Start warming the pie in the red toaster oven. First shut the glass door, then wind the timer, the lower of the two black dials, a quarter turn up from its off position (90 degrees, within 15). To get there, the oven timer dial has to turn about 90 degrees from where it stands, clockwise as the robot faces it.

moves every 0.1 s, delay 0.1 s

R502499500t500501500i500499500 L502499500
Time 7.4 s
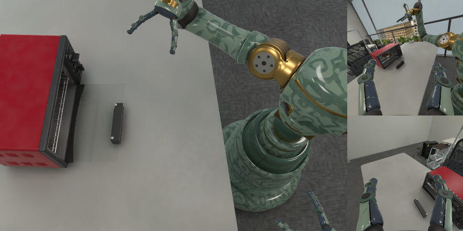C568 R488640349454529416412496547083t500451596i500549597e509687405 L557658266439507579577529557083t500550596i500451597e615706249

R500503501502501503500t500509500i500488500
R496508501506503507500t500512500
R491515501512505512500t500511499i500490499
R487523502517506517500t500508499i500490499 L501500501
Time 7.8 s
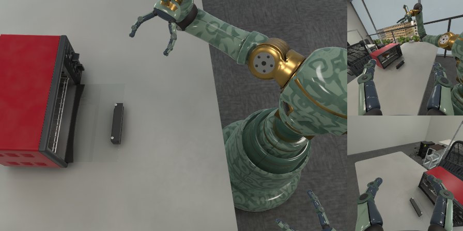C568 R486643349449531420414486549066t500461597i500538597e508688404 L557658266439507579577528557083t500550596i500451597e615706249

R485530503522507521500t500506500i500489500
R483535504527507523500t500505500i500488500
R482537505531506522500t500505500i500488500
R483539505534504520500t500506500i500488500
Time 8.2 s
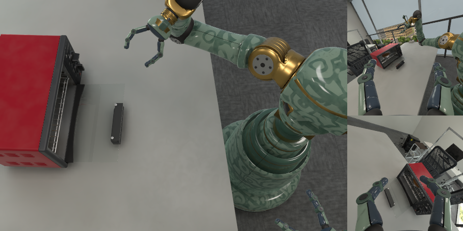C568 R478657350431538439430443543046t500469596i500526597e507698400 L557658266439507579577528557083t500550596i500451597e615706249

R486540506535502517500t500507500i500488500 L502499500
R487541507536501515500t500508500i500492500
R489542508537498512500t500512500i500495500
R491543509538496509500t500512500i500496500
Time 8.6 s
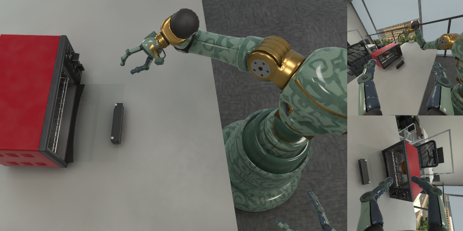C568 R471676354419546464450414504025t500478596i500514597e510710399 L557658266439507579577528557083t500550596i500451597e615706249

R494544510538493507500t500504500i500496499
R497545511537490504500t500508497i500484494e522514517
R500545512537487502500t500504500i500499500
R503546514536484500500t500508497i500491496
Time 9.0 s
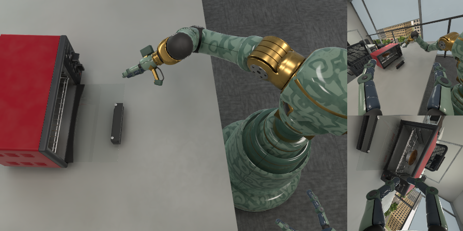C568 R468697359418554483460424449005t500488595i500504594e519718405 L557658266439507579577528557083t500550596i500451597e615706249

R507547515533481498500t500499501i500506502
R511546516531477497500t500498501i500506502
R513542516527477497500
R514535515521478497500
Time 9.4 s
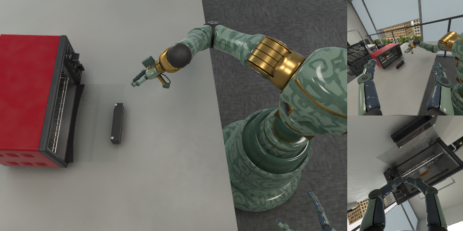C568 R471718365424564487482460410007t500489596i500508596e533724413 L557658266439507579577528557083t500550596i500451597e615706249

R513527512515482498500
R510518508509487499500
R506510504505492499500
hold
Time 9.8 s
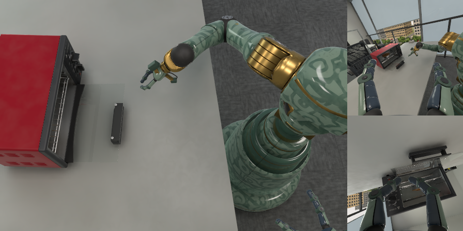C568 R476729370429569482505480402010t500489596i500510597e546724419 L557658266439507579577528557083t500550596i500451597e615706249

hold
hold
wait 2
R502498501
hold
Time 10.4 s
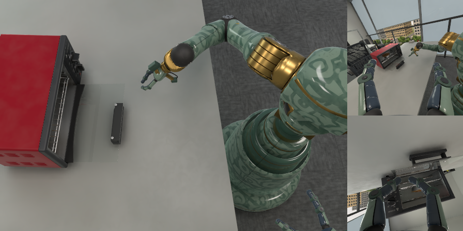C568 R476729370430569482506481402010t500489596i500510597e547724420 L557658266439507579577528557083t500550596i500451597e615706249

hold
R500500500
R497505500
R494512501
R489520501
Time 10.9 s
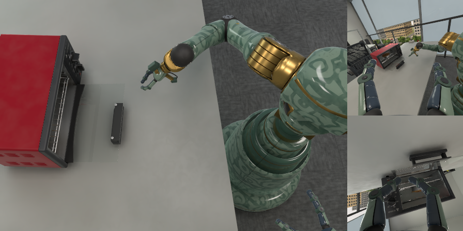C568 R476730370430569482505481402010t500489596i500510597e547724419 L557658266439507579577528557083t500550596i500451597e615706249

R484526500500501500500
R482527499
R481527500
R481523500
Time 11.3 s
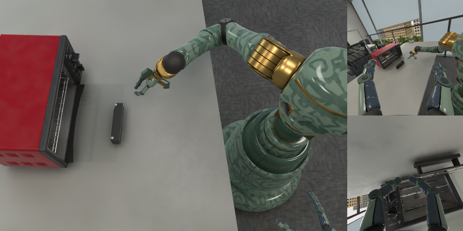C568 R469741370430569483505481402010t500489596i500510597e545726417 L557658266439507579577528557083t500550596i500451597e615706249

R482517500
R482509500
R484500500
R489491501
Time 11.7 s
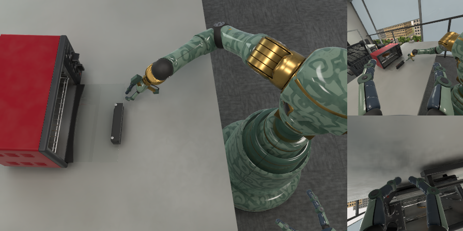C568 R460749370430569483505481402010t500489596i500510597e541727415 L557658266439507579577528557083t500550596i500451597e615706249

R493484501
R495477501500500501500
R495471500501500503500
R490467500501500504500
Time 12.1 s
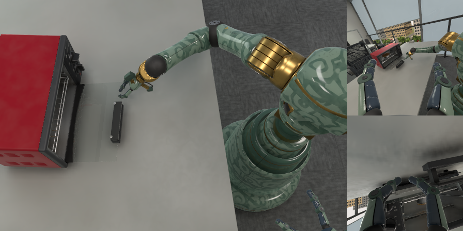C568 R456743370429569483505481402010t500489596i500511597e536724415 L557658266439507579577528557083t500550596i500451597e615706249

R484464501501500504500
R479463501502500505500
R474464501502500506500
R469468501502499506500
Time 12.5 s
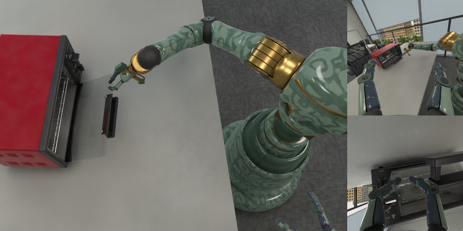C568 R449728370425564484506484402010t500489596i500510597e529718414 L557658266439507579577528557083t500550596i500451597e615706249

R466473502502499506500
R467479502502500505500
R470484501501500504500
R474489501501500503500
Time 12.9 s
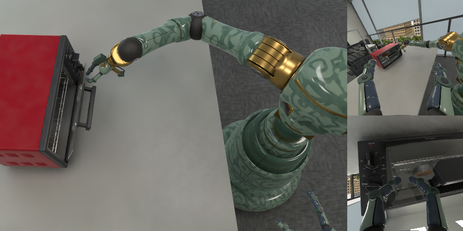C568 R434716371420558486508487401010t500489596i500510597e519708411 L557658266439507579577528557083t500550596i500451597e615706249

R480493502
R487496501500500501500
R493498501
R498498501
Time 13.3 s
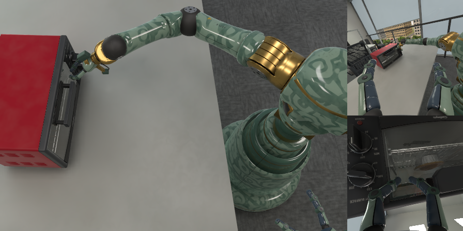C568 R424713371419556486509488401010t500489596i500510597e513700408 L557658266439507579577528557083t500550596i500451597e615706249

hold
hold
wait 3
R503499500
hold
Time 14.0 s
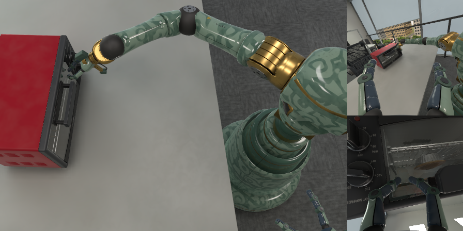C568 R423713371418556486509488401010t500489596i500510597e513699408 L557658266439507579577528557083t500550596i500451597e615706249

hold
hold
R507499501t500492500i500508500
R513501502501500501500
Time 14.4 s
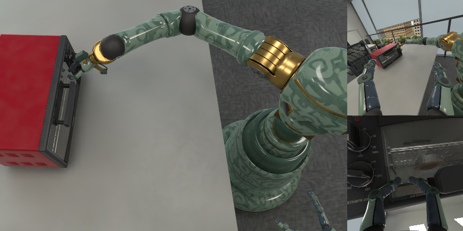C568 R423713371418556486509488401011t500489596i500511597e513699408 L557658266439507579577528557083t500550596i500451597e615706249

R520506506502502504500
R526512511503503508500
R524519518504505511500
R517525524505507513500
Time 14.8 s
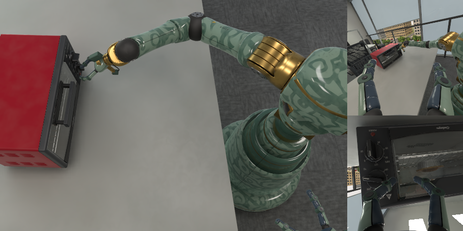C568 R432718375414550491506493400026t500481596i500518597e520710411 L557658266439507579577528557083t500550596i500451597e615706249

R508527526504507513500
R500525526504506512500
R492520519503504508500
R485514511501502504500t500501500i500499500
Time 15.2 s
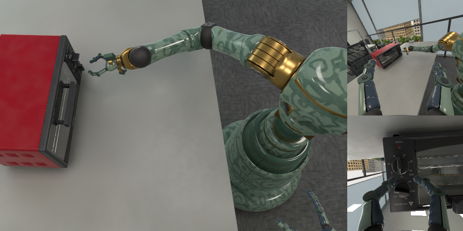C568 R434729386406533502497500400026t500481596i500518597e531723412 L557658266439507579577528557083t500550596i500451597e615706249

R483508505t500506498i500490497
R486505502t500504500i500495500
R491502501t500503501
R495500500t500502500i500496499
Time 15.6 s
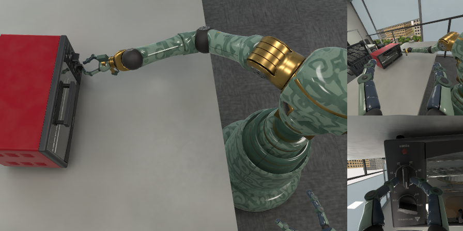C568 R427733388405531504496500400016t500485595i500513596e528724408 L557658266439507579577528557083t500550596i500451597e615706249

R498500500t500513495i500481491
Rt500504499i500494498
Rt500508497i500487494
Rt500495503i500505503
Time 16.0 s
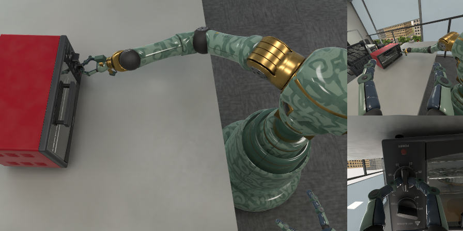C568 R426734388405531503496500400006t500491594i500508595e526724408 L557658266439507579577528557083t500550596i500451597e615706249

Rt500499501i500498500
Rt500511495i500481490
R501498500499500500500t500522486i500469476
R501498500498500500500t500522484i500468472
R502498501496500501500t500523484i500468472
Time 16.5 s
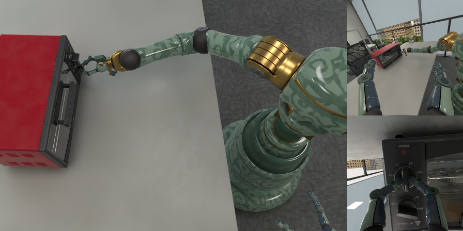C568 R425734388405532503496499400004t500493594i500507595e526724408 L557658266439507579577528557083t500550596i500451597e615706249

R502498501492500501500t500522484
R502498501488500501500
R502498501481500501500
R502498501474500501500
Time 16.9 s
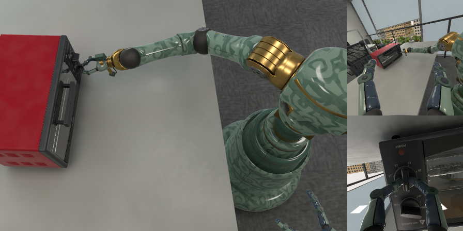C568 R425734388405531500496488401003t500493594i500507595e527724407 L557658266439507579577528557083t500550596i500451597e615706249

R502499501470500501500
R502499501468500501500
R502499501467500501500
R502499501468500501500
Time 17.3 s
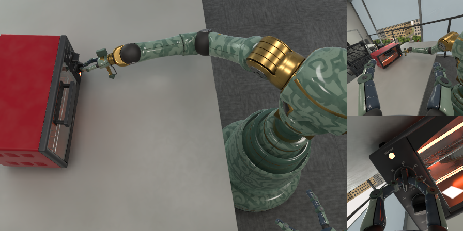C568 R425734388405527487497446416003t500493594i500507595e528726407 L557658266439507579577528557083t500550596i500451597e615706249

R502499501468500502500
R502499501468500502500
R502499501468500501500
R502499501468500501500
